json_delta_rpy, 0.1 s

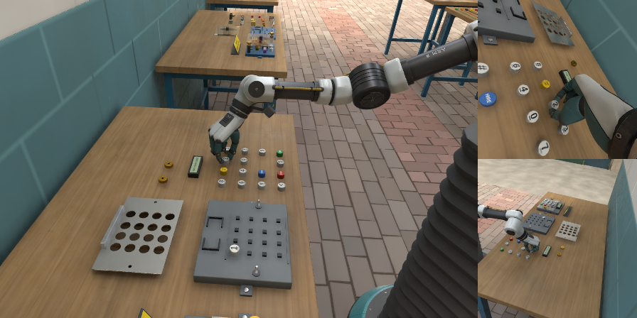R 571 -526 17, 0 0 -100, 98 17 0, 7, tips 15 30 124, 15 61 125, 6 44 72, -10 40 64, -21 39 58. Base. Camera 914 244 608, -37 -73 -58, -90 44 2

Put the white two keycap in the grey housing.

{"arm": {"position": {"x": 0.7, "y": 1.1, "z": 7.0}, "grip": 0.00, "middle": {"middle_x": 0.0, "middle_y": 0.2, "middle_z": -1.7}, "ring": {"ring_x": 0.0, "ring_y": 0.0, "ring_z": -1.8}}}
